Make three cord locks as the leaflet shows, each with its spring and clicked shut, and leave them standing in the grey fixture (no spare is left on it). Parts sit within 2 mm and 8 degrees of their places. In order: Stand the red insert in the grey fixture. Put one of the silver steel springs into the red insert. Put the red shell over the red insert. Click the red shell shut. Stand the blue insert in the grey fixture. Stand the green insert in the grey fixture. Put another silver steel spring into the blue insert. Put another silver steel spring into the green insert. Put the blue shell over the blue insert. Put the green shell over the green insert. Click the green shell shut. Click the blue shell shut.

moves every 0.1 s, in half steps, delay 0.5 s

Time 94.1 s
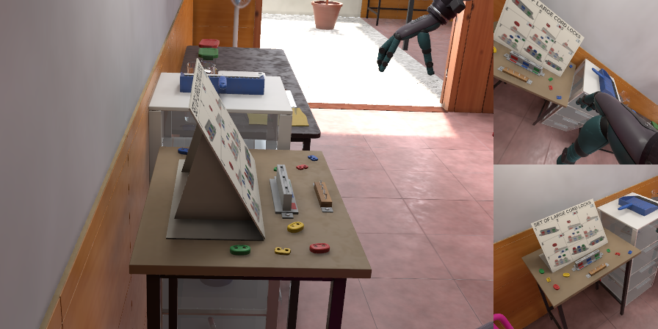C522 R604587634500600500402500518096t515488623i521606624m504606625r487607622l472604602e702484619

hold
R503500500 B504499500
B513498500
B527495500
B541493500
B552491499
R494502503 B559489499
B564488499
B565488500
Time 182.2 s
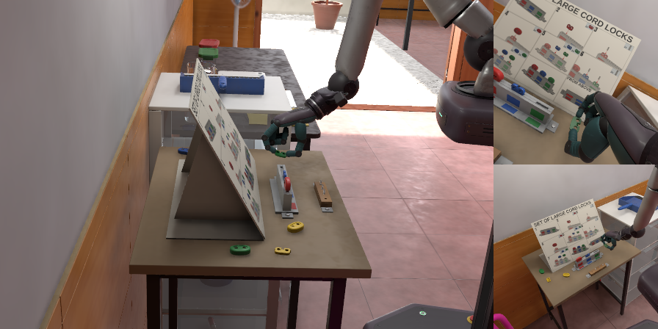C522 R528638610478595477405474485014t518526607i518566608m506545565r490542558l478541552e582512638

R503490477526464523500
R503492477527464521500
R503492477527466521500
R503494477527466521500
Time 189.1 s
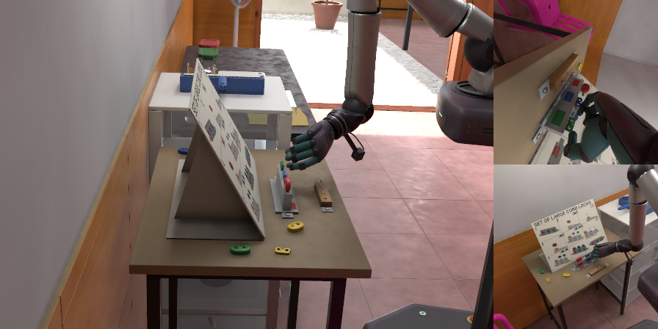C522 R529635591410543499502501400020t518523606i517571608m506544569r490542560l478541555e571522616

Rt501505500i501495500
R501490501501506499500l501499501
R501484501503514494500i501495500
R501478499503524489500i500495500
R501480499501530482500t500501500
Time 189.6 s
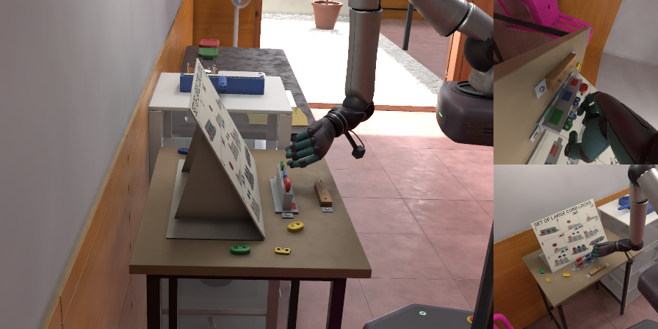C522 R529634591410543499502501400019t517523606i517571608m506543574r490540566l478540559e571521616

R501482499501536479500t500502500
R503484500500540477500t500503500i500499500
R504486499500544477500t500501499i501497499
R504490499499546479500t500501500i500499500
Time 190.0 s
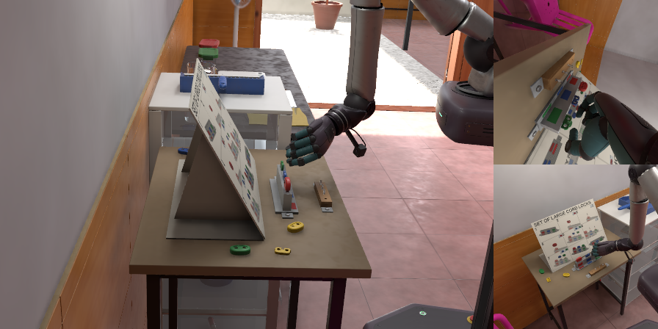C522 R529633591410544503498502400011t518528606i518565608m506543574r490540566l479539560e572519615

R506492497497546480500t500502499i500498499r500501499
R506494497496546482500t500501501i500501501r500501500
R507492496494546483500
R508494494494546486500
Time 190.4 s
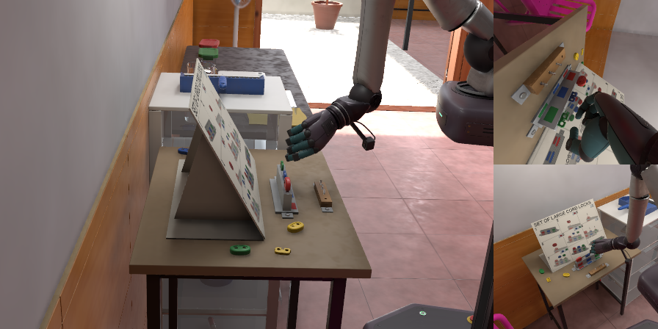C522 R530630591420555523475504403007t518531606i518562608m506543574r490540566l479539560e579510609

R511496491493548490500
R514498491493548493500
R516500490493548496500
R517502489493548496500
